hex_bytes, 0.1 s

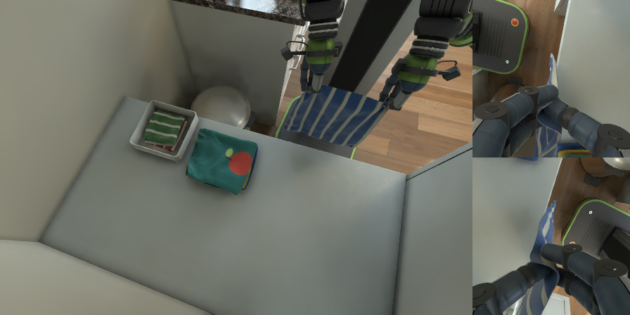R 166 554 422, 0 100 -6, -8 6 99, 0, tips 0 -7 143, 12 -1 144, -12 0 145. L 356 553 362, -1 100 -5, -24 -5 -97, 0, tips 0 2 144, 12 -2 147, -12 -3 147. Base. Camera 831, -5 93 37, 100 5 0

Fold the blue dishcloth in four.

800800800800800800FFF800800800800800800800800800800800800800800800FF9800800800800800800800800800800800800
